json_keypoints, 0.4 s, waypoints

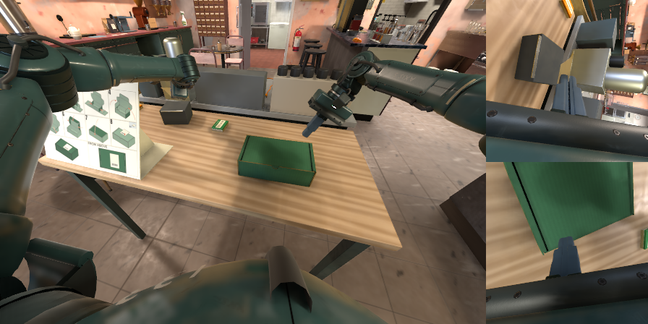R 596 -98 119, -10 44 -89, 6 90 44, 0. L 705 415 189, 57 67 -48, 57 10 82, 0. Base. Head 11 43. Camera 110 16 410, 72 15 -68, 20 -98 0
{"right": {"points": [607.6, -151.1, 226.0, 595.1, -107.3, 114.5, 596.4, -89.4, 123.2]}, "left": {"points": [636.6, 334.4, 245.9, 710.8, 415.6, 196.8, 699.4, 413.6, 180.3]}, "base": [0.0, 0.0, 0.000], "head": [0.200, 0.750]}

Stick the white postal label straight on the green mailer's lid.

{"right": {"points": [606.6, -146.4, 224.8, 594.0, -102.6, 113.3, 595.3, -84.7, 122.0]}, "left": {"points": [580.3, 248.6, 243.9, 660.0, 324.2, 194.7, 648.5, 323.0, 178.4]}, "base": [0.0, 0.1, 0.000]}
